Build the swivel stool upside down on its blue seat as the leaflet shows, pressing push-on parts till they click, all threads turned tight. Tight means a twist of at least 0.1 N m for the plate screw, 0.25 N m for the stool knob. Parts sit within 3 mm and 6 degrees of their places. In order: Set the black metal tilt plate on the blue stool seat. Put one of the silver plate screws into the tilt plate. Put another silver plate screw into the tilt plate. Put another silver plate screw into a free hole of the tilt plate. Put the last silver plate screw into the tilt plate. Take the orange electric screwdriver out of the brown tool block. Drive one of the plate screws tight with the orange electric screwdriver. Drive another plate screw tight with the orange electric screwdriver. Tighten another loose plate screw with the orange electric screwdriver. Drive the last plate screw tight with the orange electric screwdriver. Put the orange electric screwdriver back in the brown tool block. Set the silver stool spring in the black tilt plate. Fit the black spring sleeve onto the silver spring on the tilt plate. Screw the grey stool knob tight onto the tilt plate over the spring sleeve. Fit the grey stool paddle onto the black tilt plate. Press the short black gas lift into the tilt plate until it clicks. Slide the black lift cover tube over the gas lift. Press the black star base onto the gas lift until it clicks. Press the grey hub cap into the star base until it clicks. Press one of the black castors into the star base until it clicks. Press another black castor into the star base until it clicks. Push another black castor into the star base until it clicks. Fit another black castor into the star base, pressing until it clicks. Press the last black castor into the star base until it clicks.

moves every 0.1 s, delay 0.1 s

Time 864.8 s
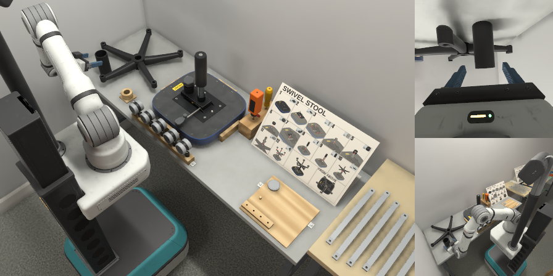C551 R367789603554542573419500559085e361684523

R516512524
R520515527
R518514524
R512510517
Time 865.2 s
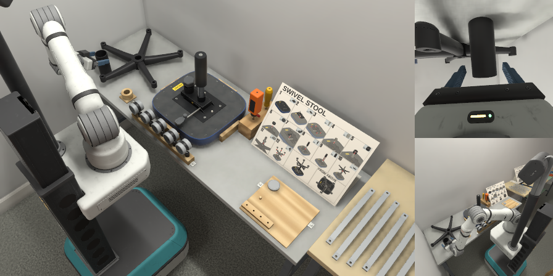C551 R373794612554542573420500560085e364689528

R506504508
R502501503
hold
R500500500500500500460
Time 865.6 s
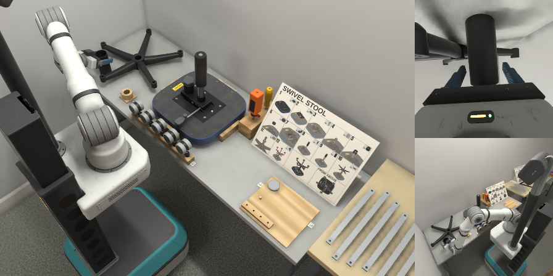C551 R375795615554542573420500559085e366692531

R500500500500500500460
R500500500500500500460
R500500499500500500460
R500500499500500500460
R500500500500500500460
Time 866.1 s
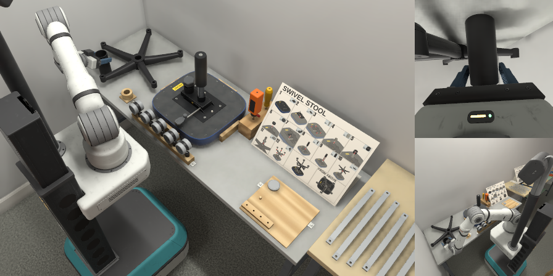C551 R375796615554542573420500559064e366692531

R500500500500500500490
R500499500500500500490
R500499500500500500490
hold
R500500500
